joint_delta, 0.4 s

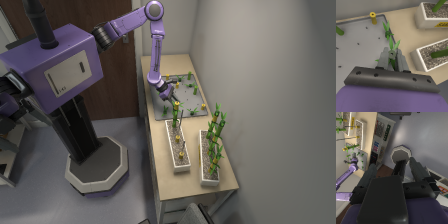R joints 154 68 67 103 -3 -132 101, 401 -292 526, 14 26 -96, -17 -94 -28, 94. L joints 135 51 -5 128 -9 55 124, 462 393 94, 67 22 -71, 31 -95 0, 22. Torso joints 832. Base. Camera 856 -340 1014, -33 54 -77, 81 59 6

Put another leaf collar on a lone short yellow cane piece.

R500500500499501499500500 L366324752555693769504494 B500500500
